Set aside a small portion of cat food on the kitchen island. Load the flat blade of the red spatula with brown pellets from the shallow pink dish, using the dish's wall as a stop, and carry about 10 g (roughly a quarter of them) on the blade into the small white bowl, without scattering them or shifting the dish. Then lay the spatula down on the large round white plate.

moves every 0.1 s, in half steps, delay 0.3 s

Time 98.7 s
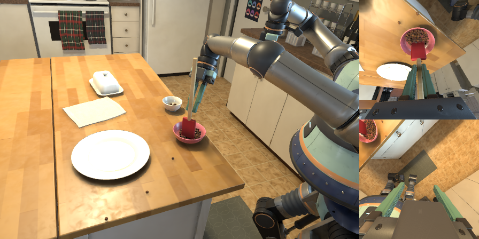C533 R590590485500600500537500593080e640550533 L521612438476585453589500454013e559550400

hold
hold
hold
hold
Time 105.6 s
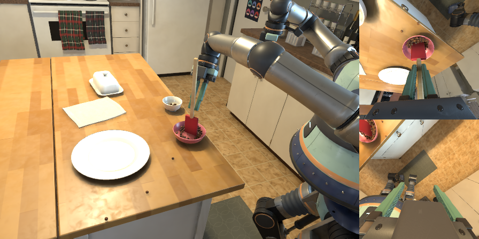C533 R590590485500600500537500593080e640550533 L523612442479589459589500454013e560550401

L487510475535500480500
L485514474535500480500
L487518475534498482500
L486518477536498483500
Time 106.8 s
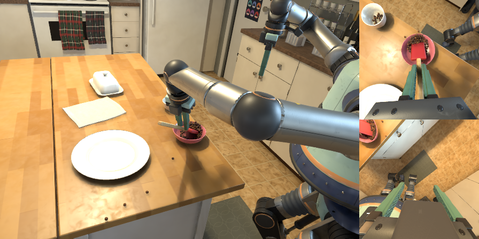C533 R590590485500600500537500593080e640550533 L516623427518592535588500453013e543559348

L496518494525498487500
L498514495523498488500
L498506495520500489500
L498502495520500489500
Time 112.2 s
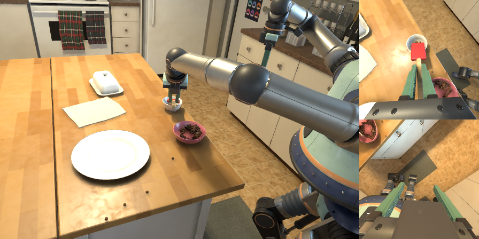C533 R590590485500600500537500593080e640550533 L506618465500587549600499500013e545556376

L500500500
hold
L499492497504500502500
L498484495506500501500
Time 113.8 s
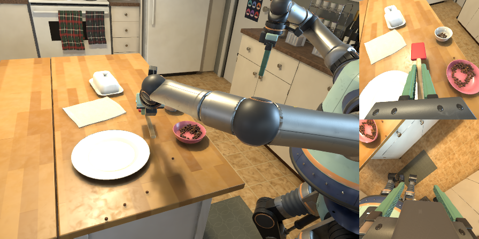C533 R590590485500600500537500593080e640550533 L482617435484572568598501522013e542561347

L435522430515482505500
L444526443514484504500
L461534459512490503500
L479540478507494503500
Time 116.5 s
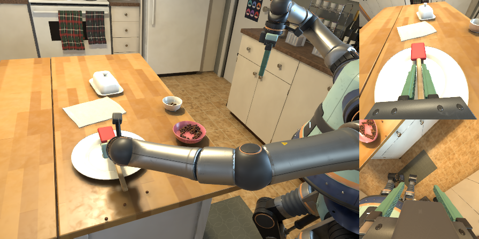C533 R590590485500600500537500593080e640550533 L459633411466556576591500541023e544583341

hold
L500488500
L500472500
L500454496
L501444492496500498500
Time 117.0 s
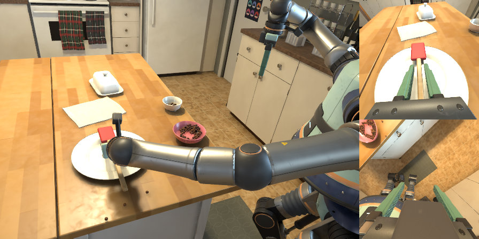C533 R590590485500600500537500593080e640550533 L459633411466556576591500541026e544583341

L508454477487500494500
L517474462480500491500
L522494444473500488500
L524506434469500486500
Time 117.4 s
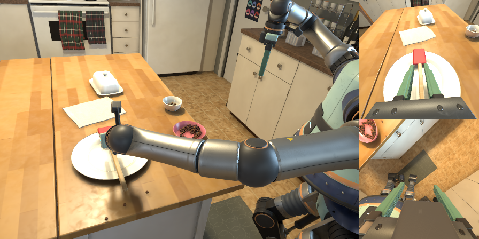C533 R590590485500600500537500593080e640550533 L459623410466558574591500541026e544577338

L527510429468500484500
L528512431466500483500
L527512429465500485500
L526512431467500486500
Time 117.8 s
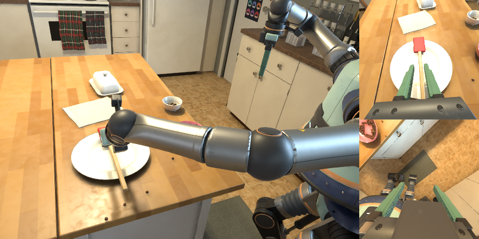C533 R590590485500600500537500593080e640550533 L464622397472574561591501541026e545568333

L527510429466500483500
L529510430466500483500
L526516435471502487500
L526524435476502490500
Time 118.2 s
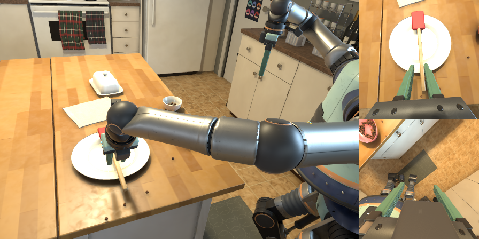C533 R590590485500600500537500593080e640550533 L470625382481590540591500542026e546562331

L524534441485500494500
L522538451493500497500
L515532465
L509522480
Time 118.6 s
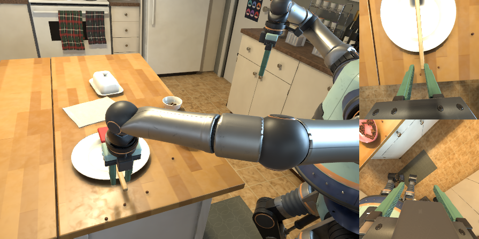C533 R590590485500600500537500593080e640550533 L475629368490597521591500541026e547560330

L504512491
hold
hold
hold
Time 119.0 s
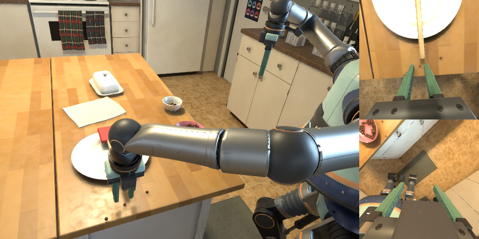C533 R590590485500600500537500593080e640550533 L478635361491598519591500541026e549561325

L500502500
L501506498
L503510499
L503512499
L501512498
L501510498
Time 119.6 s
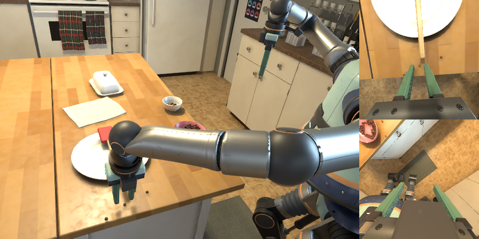C533 R590590485500600500537500593080e640550533 L478636361491598519591500541026e549562325

L503510499
L503510499
L501510498
L500508500
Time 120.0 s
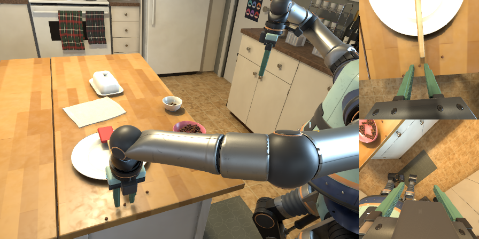C533 R590590485500600500537500593080e640550533 L479638360491598519591500541026e549563324

L500506500
L499506502
L500508500
L500508500
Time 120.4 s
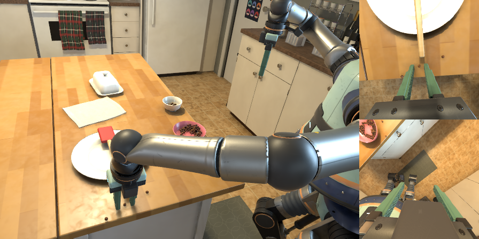C533 R590590485500600500537500593080e640550533 L479640360491598519591500541026e549564324

L500500500
hold
hold
hold
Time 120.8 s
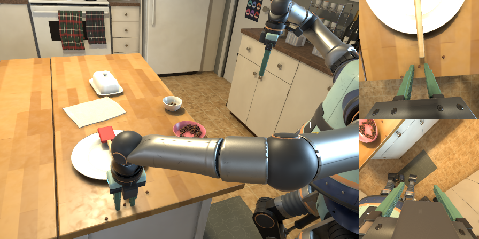C533 R590590485500600500537500593080e640550533 L479641360491598519591501541026e549564324

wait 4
L500498500
hold
hold
hold
L500500500500500500482
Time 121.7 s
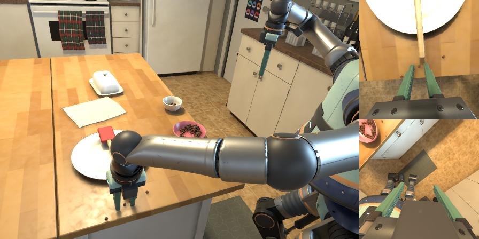C533 R590590485500600500537500593080e640550533 L479641360491598519591500541026e549564324

hold
hold
hold
hold
hold
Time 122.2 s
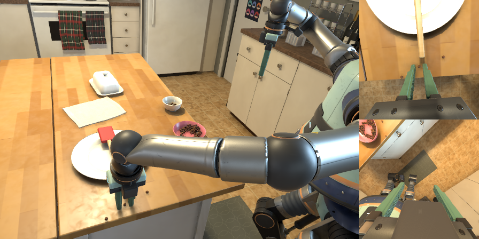C533 R590590485500600500537500593080e640550533 L479641360491598519591500541015e549564324

hold
hold
hold
hold
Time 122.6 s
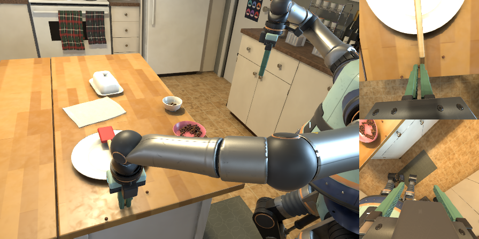C533 R590590485500600500537500593080e640550533 L479641360491598519591500541006e549564324

hold
hold
hold
hold
hold
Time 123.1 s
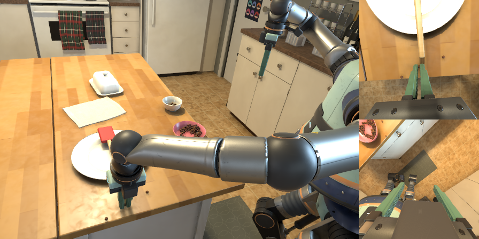C533 R590590485500600500537500593080e640550533 L479641360491598519591500541006e549564324

hold
hold
hold
hold
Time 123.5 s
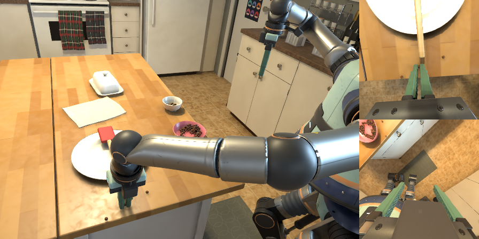C533 R590590485500600500537500593080e640550533 L479641360491598519591500541006e549564324

hold
L500494500
L500486500
L500472500
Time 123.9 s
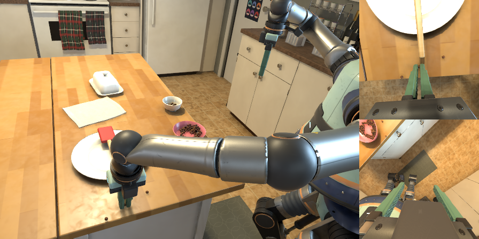C533 R590590485500600500537500593080e640550533 L479641360491598519591500541006e549564324

L500462500
L500458500
L500460500
L500470500
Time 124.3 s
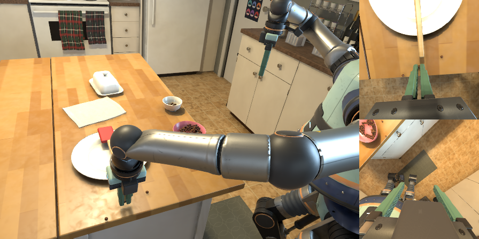C533 R590590485500600500537500593080e640550533 L479635360491598519591500541006e550562324

L498480499
hold
L500498500
hold
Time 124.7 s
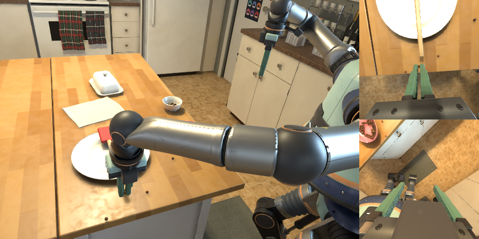C533 R590590485500600500537500593080e640550533 L479629360491598519591500541006e550560323

hold
hold
L500500500
hold
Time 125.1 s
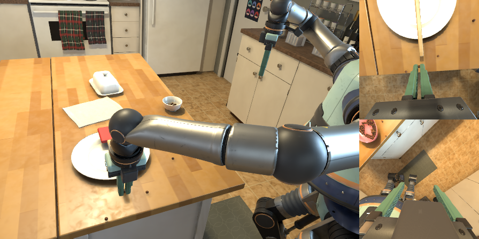C533 R590590485500600500537500593080e640550533 L479628360491598519591500541006e550559323

hold
L507500514
L517498531
L530498557
L541498577
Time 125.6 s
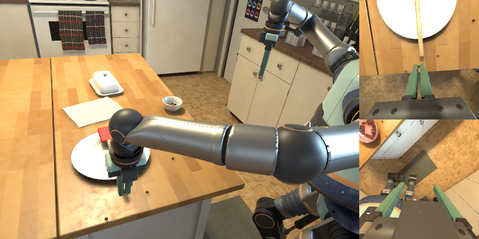C533 R590590485500600500537500593080e640550533 L479628360491598519591500541006e550559323

L547496588502500501500e499476513
L549496592
L549496592
L548498591
